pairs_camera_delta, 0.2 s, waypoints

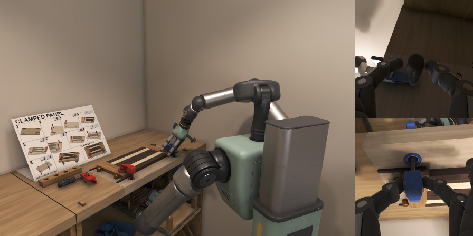R -15 164 1389, -35 82 46, -58 20 -79, 18, tips 0 -19 144, 23 78 146, 0 16 145, -23 89 140. L -69 364 1472, 57 -68 45, -73 -17 66, 31, tips 0 26 145, 23 -102 130, 0 -23 146, -23 -101 130. Base. Camera 1413, 1 -97 -24

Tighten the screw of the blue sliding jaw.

R: position x=-1 y=+2 z=+2 rotation rx=+0.1 ry=+0.2 rz=+0.0 grip=-15 thumb thumb_x=+0 thumb_y=+24 thumb_z=-11 index index_x=+0 index_y=+1 index_z=-1 middle middle_x=+0 middle_y=-34 middle_z=-18 ring ring_x=+0 ring_y=+1 ring_z=+0 | L: position x=-2 y=-1 z=+1 rotation rx=-0.1 ry=+4.4 rz=+1.0 grip=+1 thumb thumb_x=+0 thumb_y=+0 thumb_z=+0 index index_x=+0 index_y=+0 index_z=+0 middle middle_x=+0 middle_y=+0 middle_z=+0 ring ring_x=+0 ring_y=+0 ring_z=-1 | base forward=+0 left=+0 turn_left=+0.0
